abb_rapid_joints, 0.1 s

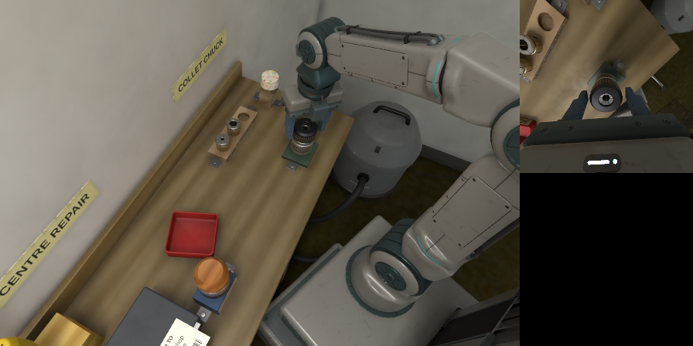R joints 0 -6 -7 122 -1 64 -163, 388 -42 88, 0 0 -100, -39 -92 0, 66. Torso joints 347. Camera 94 375 695, 38 -37 -85, -66 -75 3
MoveAbsJ [-0.1,-6.0,-6.8,121.7,-1.0,64.1,-162.9], vmax, fine, tool0;
g_MoveTo 66.4;
Set_torso [347.2];

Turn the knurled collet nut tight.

MoveAbsJ [-0.2,-6.0,-6.9,121.6,-0.9,64.2,-164.7], vmax, fine, tool0;
